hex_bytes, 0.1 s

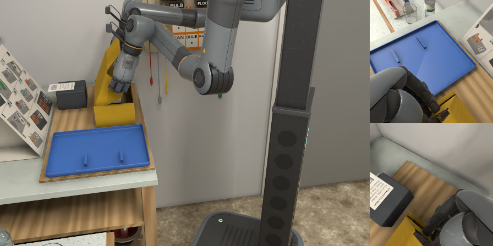R -292 511 1486, -18 75 -64, -36 56 75, 6, tips 16 34 124, 24 56 124, 6 57 124, -13 55 120. L -250 512 1252, -42 74 52, 5 -56 83, 6, tips 15 -35 123, 24 -56 123, 6 -59 125, -14 -59 121. Base. Camera 1490, 0 47 88, 100 1 0

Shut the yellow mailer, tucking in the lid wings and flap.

7908218267F78F974EFFF7FC7EE8008008008008008008008008008007837DB82D80C8E38B6FFF8008008008008008008008008008008008007FF8007FD
